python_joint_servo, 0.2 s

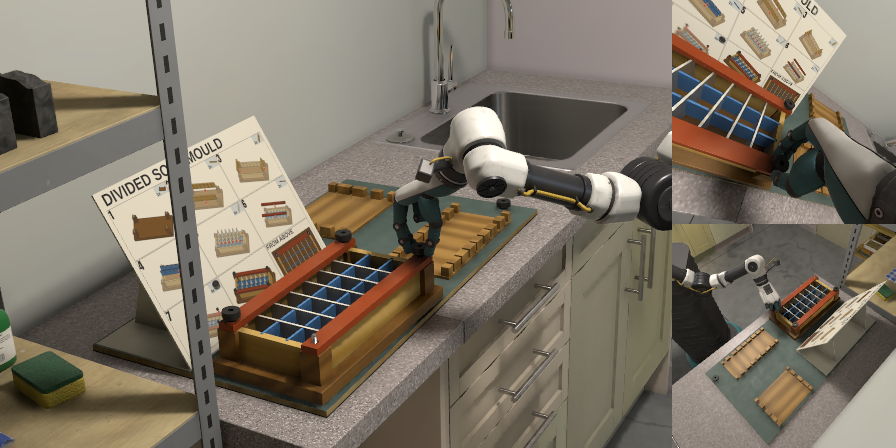R joints 37 0 76 -32 -93 56, 574 -322 114, 1 0 -100, 45 -89 0, 19, tips 14 27 125, 24 60 126, 7 63 126, -10 42 60, -22 41 54. Torso joints 451. Base. Camera 1198 1099 815, -30 -87 -39, -94 35 -6
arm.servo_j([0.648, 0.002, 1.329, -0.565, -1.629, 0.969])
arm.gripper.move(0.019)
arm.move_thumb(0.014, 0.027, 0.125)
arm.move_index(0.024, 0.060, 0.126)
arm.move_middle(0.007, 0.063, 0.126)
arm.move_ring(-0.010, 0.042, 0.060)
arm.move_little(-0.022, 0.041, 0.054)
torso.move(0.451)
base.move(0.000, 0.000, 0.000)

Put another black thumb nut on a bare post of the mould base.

arm.servo_j([0.794, -0.026, 1.041, -0.687, -1.791, 1.431])
arm.gripper.move(0.004)
arm.move_thumb(0.016, 0.033, 0.123)
arm.move_index(0.023, 0.055, 0.125)
arm.move_middle(0.007, 0.060, 0.125)
arm.move_little(-0.021, 0.041, 0.053)
